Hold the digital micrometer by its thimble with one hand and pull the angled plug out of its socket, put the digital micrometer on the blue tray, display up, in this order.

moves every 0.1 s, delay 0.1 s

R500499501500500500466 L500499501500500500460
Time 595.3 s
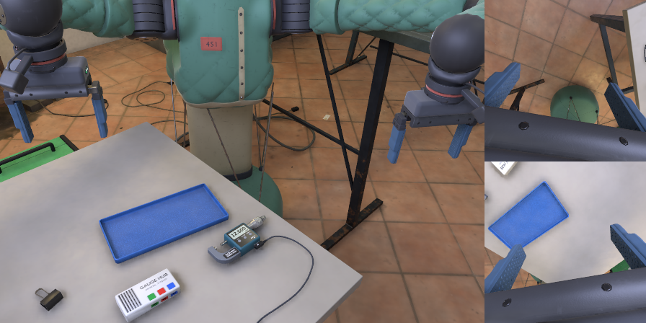C537 R426597395500600500401500486110e335561481 L584614405500600500401500486110e651578512

R504501502500501500500 L499499501500500501460
R511504503500504500500 L496500500500501501460
R523510504500508500500 L492502499500503502460
R535517505500512500500 L487504498501504504460
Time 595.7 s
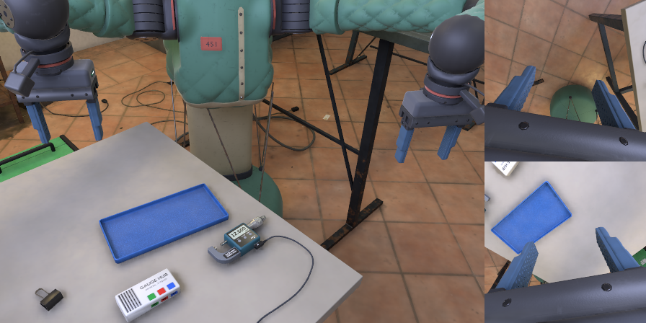C537 R431600396500600500400500492076e337561479 L582615405499600500401499488070e650578511

R544522506500515500500e527498478 L482505497501505506460
R547523507500517500500e530496477 L477507496502506508500
R547523508499517500500e531498477 L475508496502507508500
R548524508499517500500e533501476 L473508496502508509500
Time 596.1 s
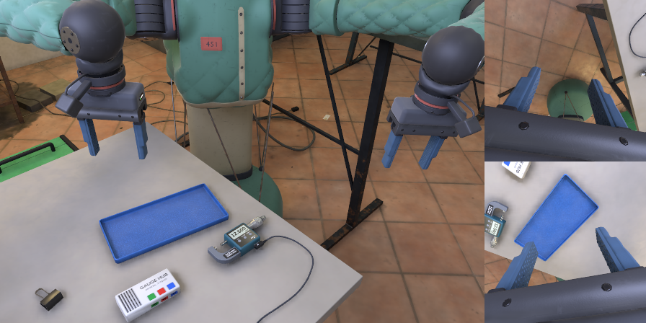C537 R451610398499600500401499516076e347559471 L573619403488599504401488496041e647582506

R548524508500517499500e535503475 L472508495502508509500
R546522507500516499500e536502476 L473509495502508509500
R547523507500516499500e539502476 L471508495501508509500
R548524507500517500500e541504476 L472508496501508509500
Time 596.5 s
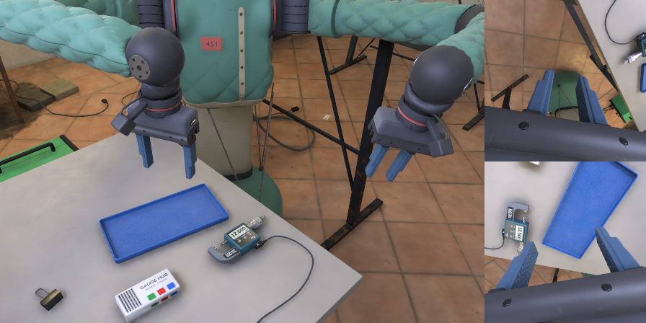C537 R474623401500600500410499543076e361558462 L559623400475596509404474509030e643586500

R547524507499517500500e542505477 L472508495502508509500
R548524508499517499500e543506478 L472508495502508509500
R547525507500517499500e544507479 L472508495502508509500
R546524507500517499500e545509480 L473507496502507508500
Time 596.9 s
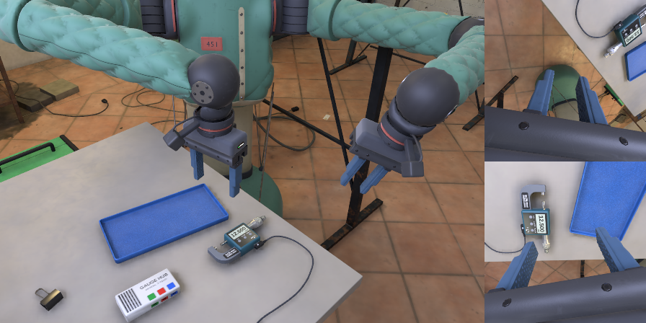C537 R493633403500600500422500563076e378558454 L549627398465592516409462518030e638592494

R542527507499515500500e543511482 L475506497501506507500
R535532506499512500500e538516483 L479505497501506506500
R523530504500508499500e527519486 L485503498501504505500
R510523502500504499500e515516491 L489501499500502503500
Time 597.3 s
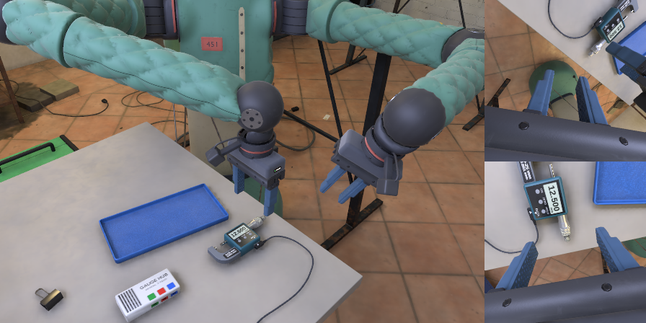C537 R509647405500600500435499576076e392562448 L540630396457588521415453525030e634596489

R501513502 L494500501500501502500
R499503502
R499499501
hold
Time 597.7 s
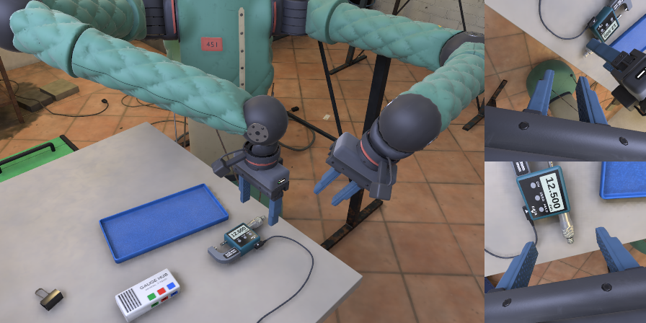C537 R509650405500600500436500576076e393563448 L539630396456587521416452525030e633597489

hold
hold
R498498501
R497497501 L498497501
L498496501
